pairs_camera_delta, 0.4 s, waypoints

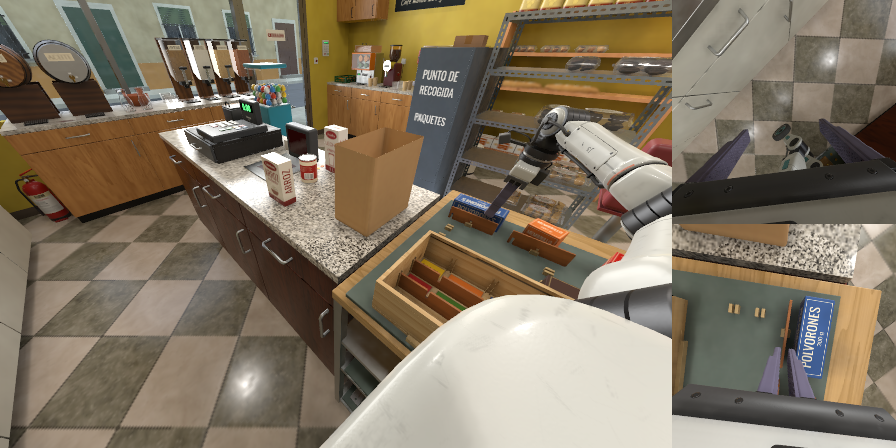R 467 -40 672, -12 70 70, 71 -44 56, 13. L -451 468 20, 0 79 62, -18 -61 77, 128. Base. Head -40 38. Camera 474, 0 -79 -62

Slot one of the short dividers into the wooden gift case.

R: position x=+0 y=+33 z=+25 rotation rx=+0.2 ry=-0.1 rz=+0.2 | L: position x=+0 y=+0 z=+0 | base forward=+0 left=+0 turn_left=+0.0
